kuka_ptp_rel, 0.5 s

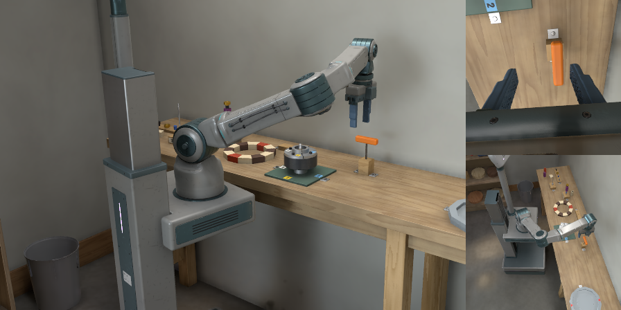R joints 67 66 98 89 115 -98 -75, 551 -185 180, -1 1 -100, 98 18 -1, 65. Torso joints 434. Base. Camera -892 -1448 720, 57 76 -32, 79 -61 -4

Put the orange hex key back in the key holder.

PTP_REL {A1 5.71, A2 -2.51, A3 4.34, A4 8.27, A5 4.09, A6 0.21, A7 4.04}
